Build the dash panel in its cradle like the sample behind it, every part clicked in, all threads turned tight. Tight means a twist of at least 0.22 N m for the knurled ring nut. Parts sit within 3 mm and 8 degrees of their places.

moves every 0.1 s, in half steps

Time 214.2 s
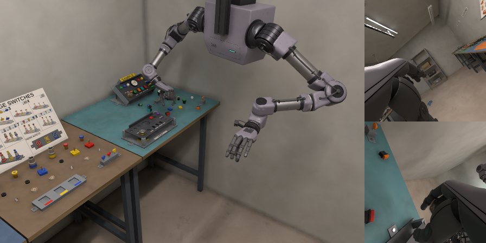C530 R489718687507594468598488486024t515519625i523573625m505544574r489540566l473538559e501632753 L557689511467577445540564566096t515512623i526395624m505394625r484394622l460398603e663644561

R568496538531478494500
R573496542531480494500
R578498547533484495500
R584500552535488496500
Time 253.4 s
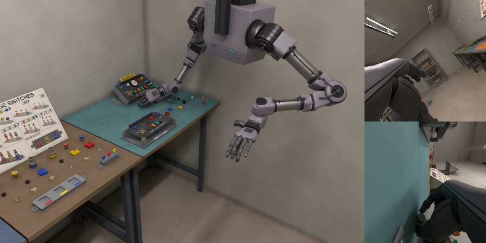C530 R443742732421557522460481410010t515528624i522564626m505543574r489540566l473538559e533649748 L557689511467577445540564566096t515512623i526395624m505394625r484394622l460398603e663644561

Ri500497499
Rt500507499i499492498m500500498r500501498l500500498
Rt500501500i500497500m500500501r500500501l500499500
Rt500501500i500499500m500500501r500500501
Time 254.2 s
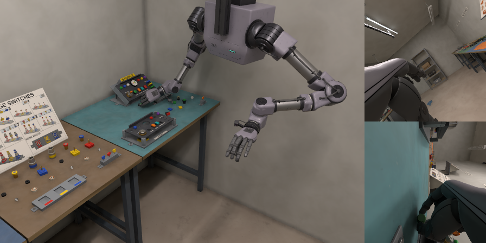C530 R443742732421557522460481410005t514532624i522560625m505543572r489540564l473537557e533648748 L557689511467577445540564566096t515512623i526395624m505394625r484394622l460398603e663644561

Rt503513496m500500497r500500497l500500498
Ri499487495m500500497l500500498
Rm500500497r500500497l500500498
hold
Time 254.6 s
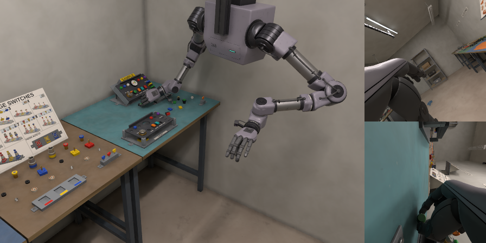C530 R443742732421557522460481410004t514532624i522560625m505543568r489540560l473537554e533648748 L557689511467577445540564566096t515512623i526395624m505394625r484394622l460398603e663644561

R500494500m500500497r500501497l500501498
R500488500
R500476500m500500497r500501498
R500464500
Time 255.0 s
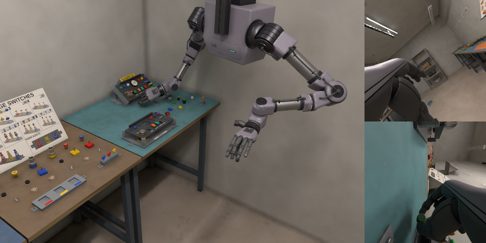C530 R443738732421557523460481410004t514532624i522560625m505543564r488541557l473538552e532645750 L557689511467577445540564566096t515512623i526395624m505394625r484394622l460398603e663644561

R497452501m500501498r500501499l500501499
R496444498501498498500
R486452487502486495500
R475464473504472491500
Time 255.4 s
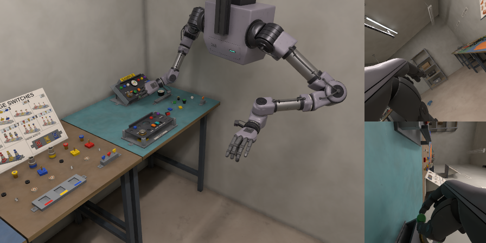C530 R442728731421559520464482408005t514532624i522560625m505544563r488542556l472539551e523630759 L557689511467577445540564566096t515512623i526395624m505394625r484394622l460398603e663644561

R463472457503468488500m500501500r500501500l500501499
R458476443500468485500
R466480434498468479500
R479484431497472479500
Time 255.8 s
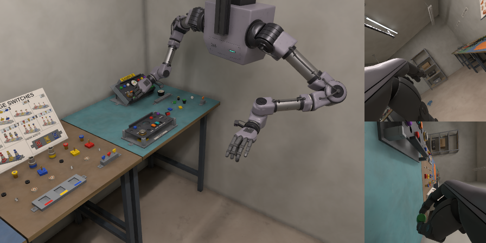C530 R434723718426567502485486402005t514532624i522560625m505545563r488543556l472540550e507621759 L557689511467577445540564566096t515512623i526395624m505394625r484394622l460398603e663644561

R476484423493480481500
R468480411486488483500
R472478403481496480500
R483480402477504478500
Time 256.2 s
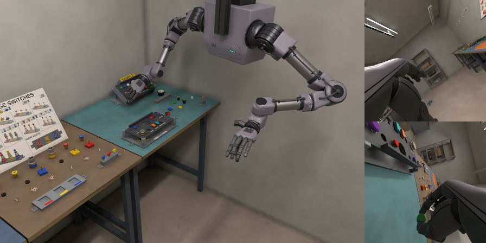C530 R429720699437577488492479403005t514532624i522560625m505545563r488543556l472540550e502623757 L557689511467577445540564565096t515512623i526395624m505394625r484394622l460398603e663644561

R498480404477506474500
R510482406481504469500e513540486
R516484417485506467500e525548483
R519486425486512467500e528552482
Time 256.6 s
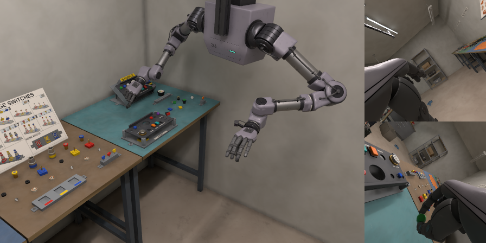C530 R432717677457588479480468407005t514532624i522560625m505545563r488543556l472540550e505633754 L557689511467577445540564565096t515512623i526395624m505394625r484394622l460398603e663644560

R519490438487518470500
R516492446487522474500
R512496450485524475500
R508498453484524477500
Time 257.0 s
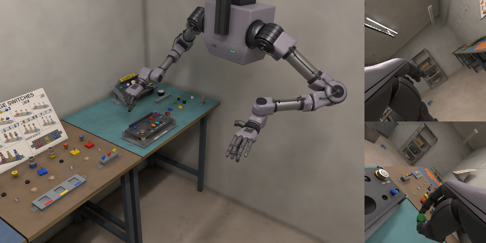C530 R435715665471593476459465416005t514532624i522560625m505545563r488543556l472540550e512645749 L557689511467577445540564565096t515512623i526395624m505394625r484394622l460398603e663644561

R506498454483526479500
R507500457485528480500
R506502459485526480500
R501502459485528480500
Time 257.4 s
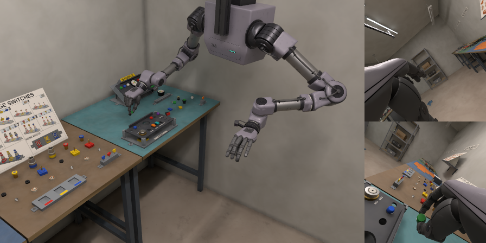C530 R437716656480593470438464430005t514532624i522560625m505545563r488543556l472540550e520657740 L557689511467577445540564565096t515512623i526395624m505394625r484394622l460398603e663644561

R500504461487526481500
R500504461485528480500
R501506463486528478500
R501508465488528479500
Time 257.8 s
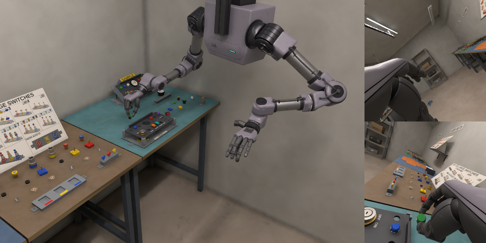C530 R437717647488592464419470449005t514532624i522560625m505545563r488543556l472540550e526667728 L557689511467577445540564565096t515512623i526395624m505394625r484394622l460398603e663644561

R500508467489528480500t504513496
R499508469490528478500
R498508471490528478500
R499510473492528479500
